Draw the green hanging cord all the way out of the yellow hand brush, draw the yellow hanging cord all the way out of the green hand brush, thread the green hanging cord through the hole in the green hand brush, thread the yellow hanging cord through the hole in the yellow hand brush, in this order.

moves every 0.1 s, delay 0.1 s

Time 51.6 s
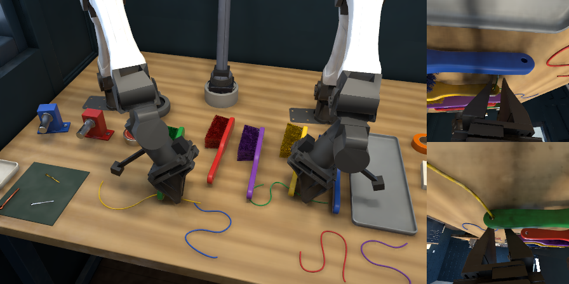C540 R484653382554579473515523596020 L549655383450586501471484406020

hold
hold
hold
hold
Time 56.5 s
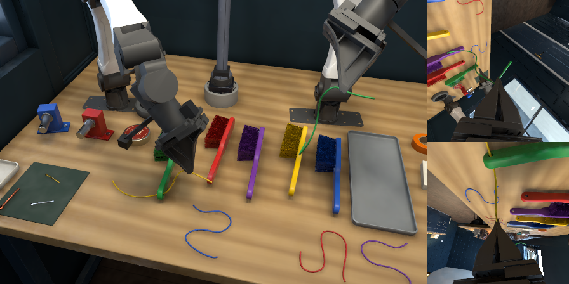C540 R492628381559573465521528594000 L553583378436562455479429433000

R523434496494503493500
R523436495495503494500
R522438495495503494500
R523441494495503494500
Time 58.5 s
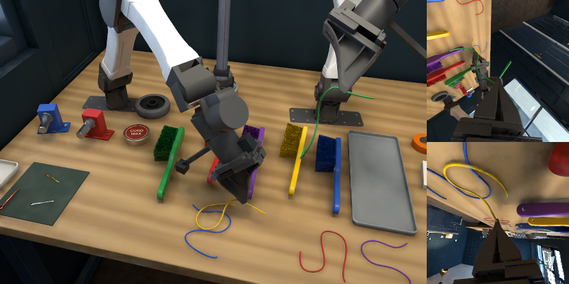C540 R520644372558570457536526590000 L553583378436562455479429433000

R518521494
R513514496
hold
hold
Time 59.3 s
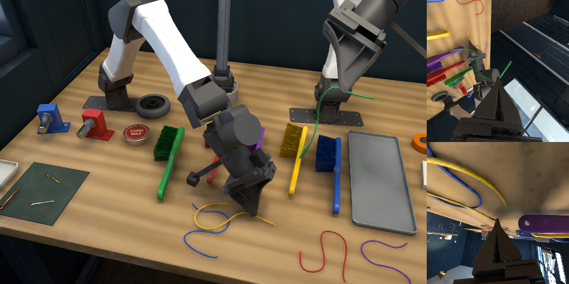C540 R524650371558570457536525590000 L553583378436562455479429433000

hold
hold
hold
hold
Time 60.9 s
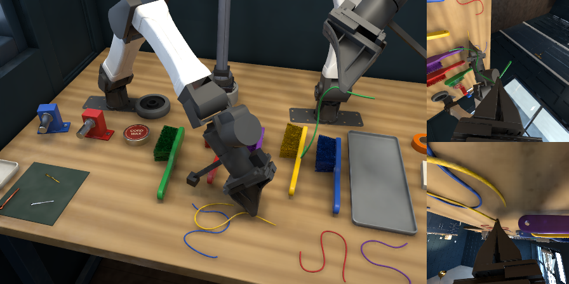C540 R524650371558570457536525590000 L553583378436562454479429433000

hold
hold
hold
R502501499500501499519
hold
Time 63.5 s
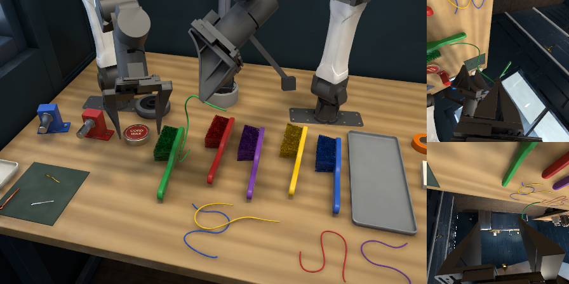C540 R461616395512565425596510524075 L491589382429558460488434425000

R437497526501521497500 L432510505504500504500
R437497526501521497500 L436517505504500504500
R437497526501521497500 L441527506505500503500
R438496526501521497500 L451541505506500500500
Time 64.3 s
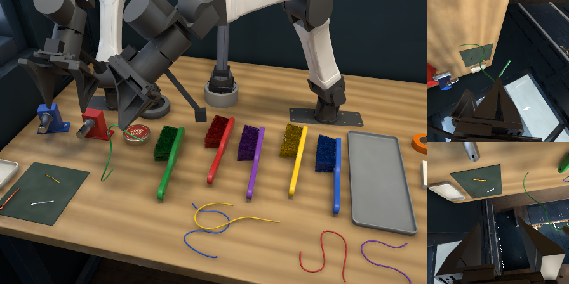C540 R418612411480565427597503476075 L455608386428561468489444418000

R484498509 L494570503508500493500
L495567503507500493500
L496561503506500494500
R499497501 L499551500505500495500
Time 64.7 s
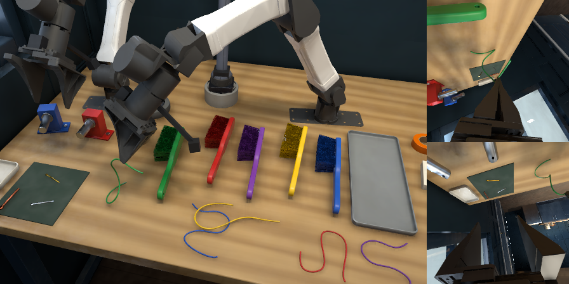C540 R411612415474566430594502467075 L452630387433569473485452414000

L500541498503499497500
L500529498
hold
hold
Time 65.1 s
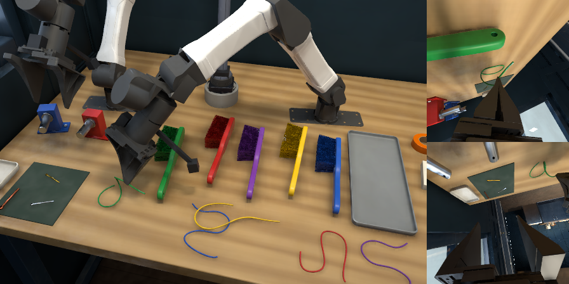C540 R410612416474566430594502467075 L452645386436573475484456412000

L501505499
hold
hold
hold
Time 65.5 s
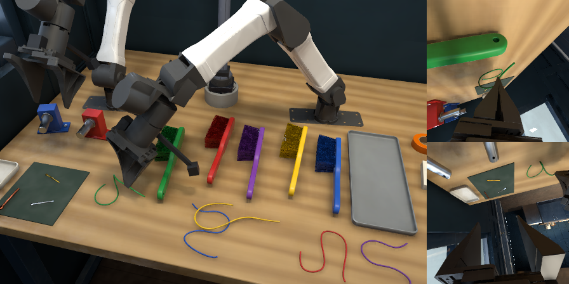C540 R410612416474566430594502467075 L452646386436573475484456412000

L501506501501496499500
L501507503500491499500
L501506501500485499500
L499505502500482500500
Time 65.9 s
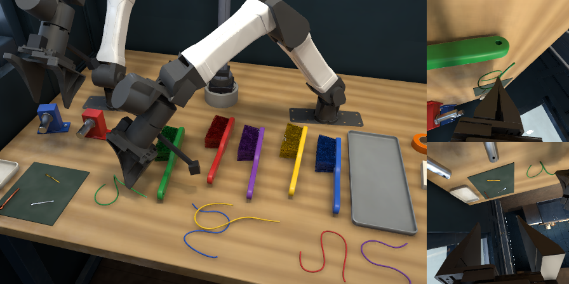C540 R410612416474566430594502467075 L452646386438573472489456411000

L498504503500480500500
L498504503500480500500
L499504501500481500500
L501505500500483500500
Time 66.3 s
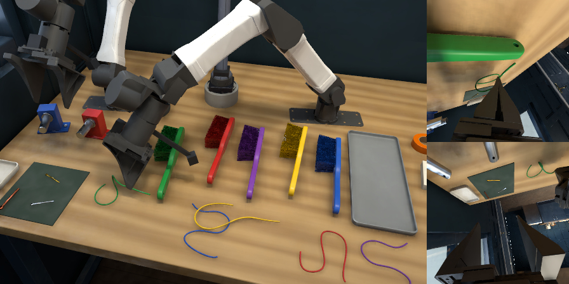C540 R410612416474566430594502467075 L452648387447574458509456411000

L503507500500488499500
L504508500500493498500
L505505498500497499500
L504500497500498501500
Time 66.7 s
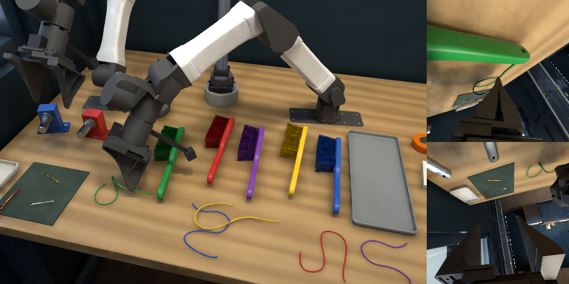C540 R410612416474566430594502467075 L453649387453574451521456413000

L502500499
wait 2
L501498502
L500497504500500501500
L502497503
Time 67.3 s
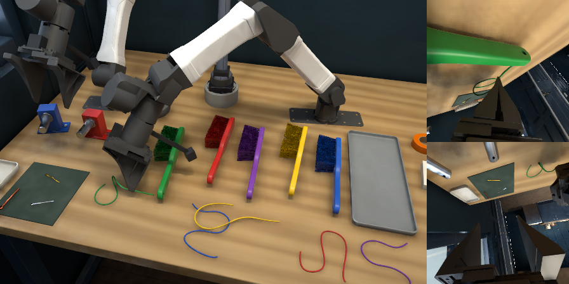C540 R410612416474566430594502467075 L453650387453574451522456413000

L502497504
hold
hold
hold
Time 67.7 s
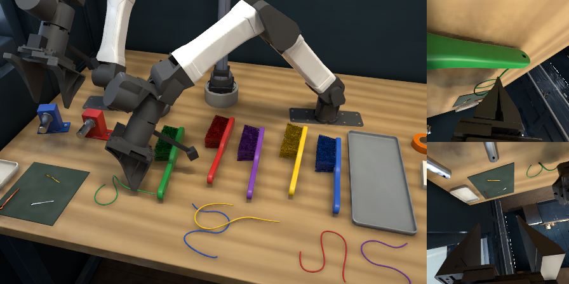C540 R410612416474566430594502467075 L454650388453574452522456413000

L500495502
L501495503
L501495502
hold
L502497499
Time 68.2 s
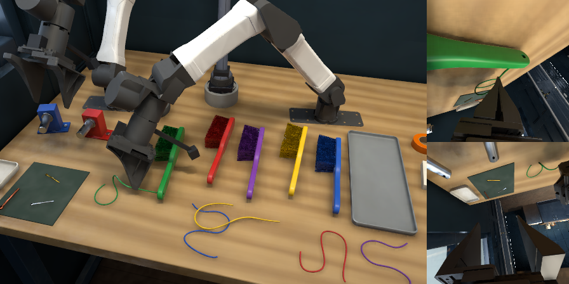C540 R410612416474566430594502467075 L455649388453574452521456413000

L505497498
L507497499
L507497498
L506497497
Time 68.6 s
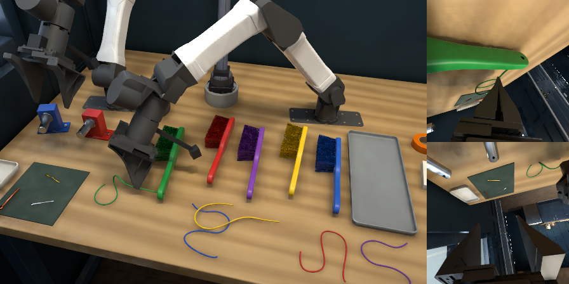C540 R410612416474566430594502467075 L456649388453574452522456413000

hold
hold
hold
L505497497
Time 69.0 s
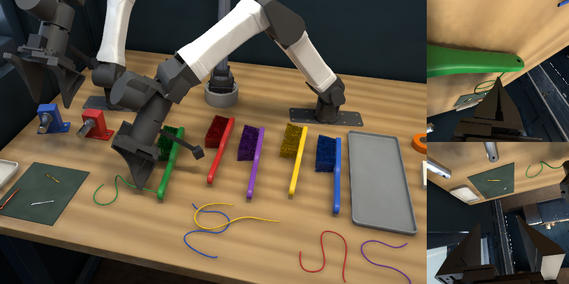C540 R410612416474566430594502467075 L458649388453574451522456413000

L509497496
L513498495
L513498495
L513498496
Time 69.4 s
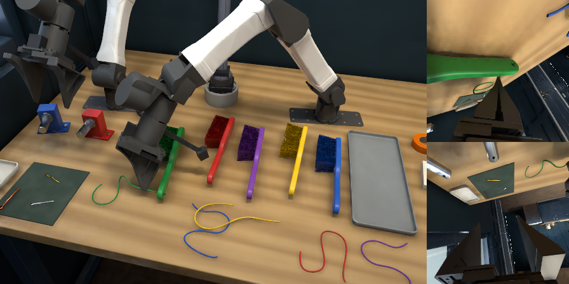C540 R410612416474566430594502467075 L461649386453574451522456413000

L512498496
L509498498
L504498498500500500514
L501498499
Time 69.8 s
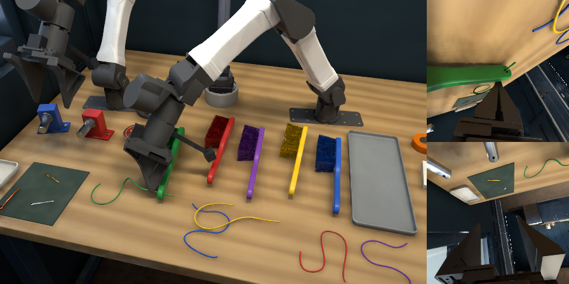C540 R410612416474566430594502467075 L465650385453574451522456413000

hold
hold
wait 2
L502491501500504500500
L504484503501509500500
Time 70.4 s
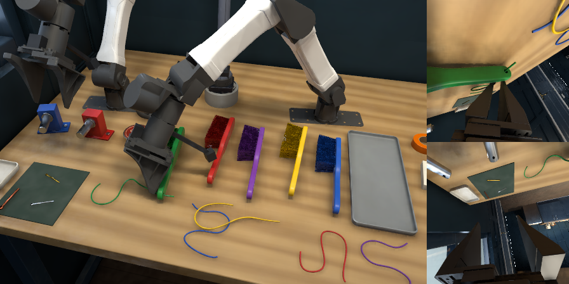C540 R410612416474566430594502467075 L465650385453574452522457413014

L508476502502514501500
L512474500502518501505
L519480494502520502500
L523489490501520502500
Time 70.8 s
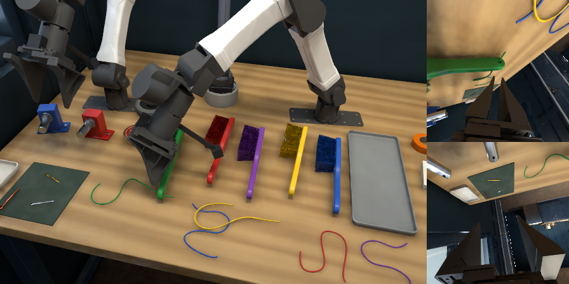C540 R410612416474566430594502467075 L467642385445574461508458409014

L522500491501517501500
L517507494501513501500
L510507497
L505503499500504501500
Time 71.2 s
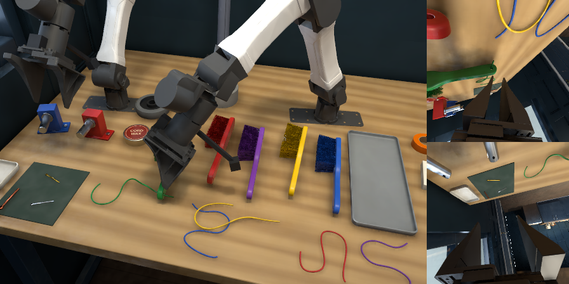C540 R410612416474566430594502467075 L474643383438574474491460409019

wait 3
L500496499
hold
hold
L500507498499499500500
L501517497500499500500
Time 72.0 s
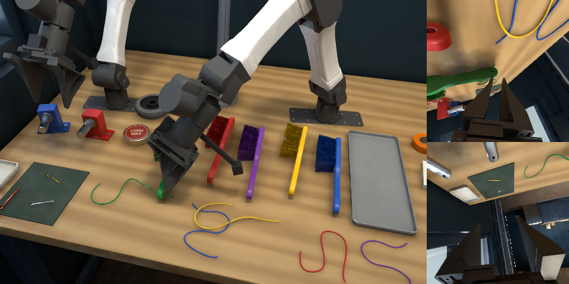C540 R410612416474566430594502467075 L475644383438574475489460409019

L501521495500498500500
L499521498
L499519501
L499517502500500499500
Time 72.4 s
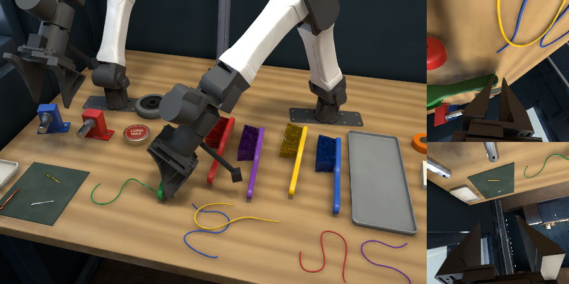C540 R410612416474566430594502467075 L474649382438574474490460409019

L499512502
hold
hold
L500504501501500500481
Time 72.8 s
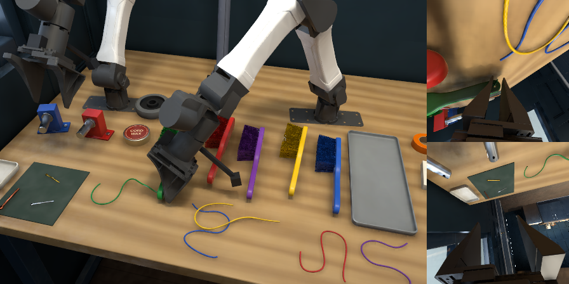C540 R410612416474566430594502467075 L474652382438574474490460409019

hold
hold
hold
L501502501
L508499499500500499500
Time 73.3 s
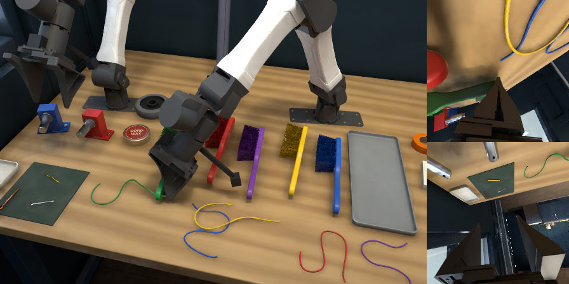C540 R410612416474566430594502467075 L474652382438574474490460409000

L514496499
L520493499500500499500
L523492499499499499500
L527491501499499498500
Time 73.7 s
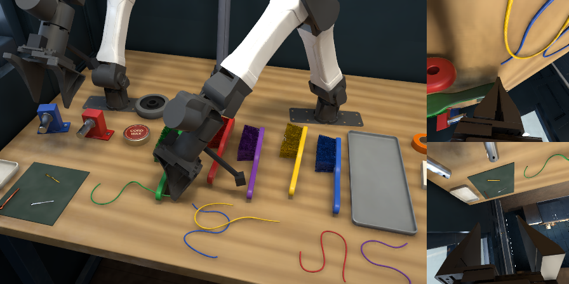C540 R410612416474566430594502467075 L478652382439575475489461409000

L531492503
L533495503499499498500
L532499503499499498500
L529504504499499498500
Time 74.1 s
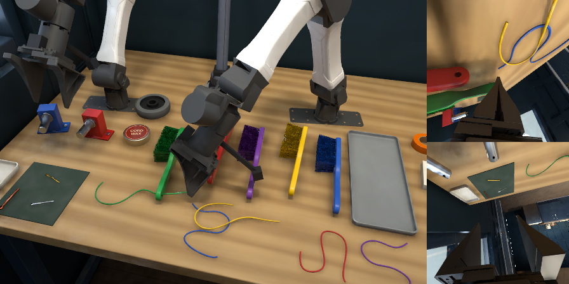C540 R410612416474566430594502467075 L487650382441576473490460409000

L525506503
L517504502500500499500
hold
hold
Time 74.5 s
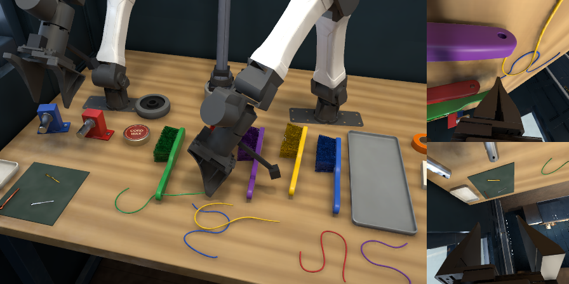C540 R410612416474566430594502467075 L496652384443577472490460409000

hold
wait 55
R500498500500500500500
hold
L501499501499500500519
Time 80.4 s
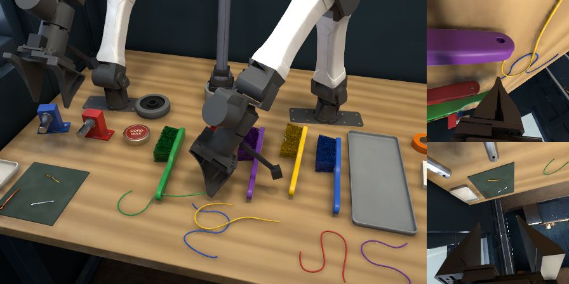C540 R410612415474566430594502467075 L497652383443577472490460409000

hold
L502498499
hold
L500496500
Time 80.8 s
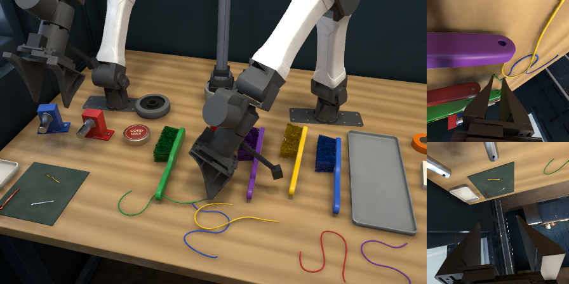C540 R410612415474566430594502467075 L497652383444578472490460409019

L501485500500500500500
L504473500501501499500
L508460500503501497500
L513455499504501495500
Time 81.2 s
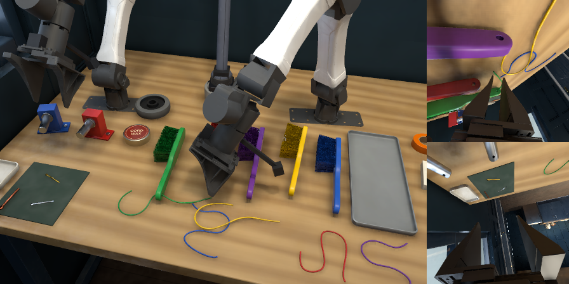C540 R410612415474566430594502467075 L498649384444578473489460409019

L522468492507501492500
L530486484510501490500
L535499479513501488500
L534505477515501488500
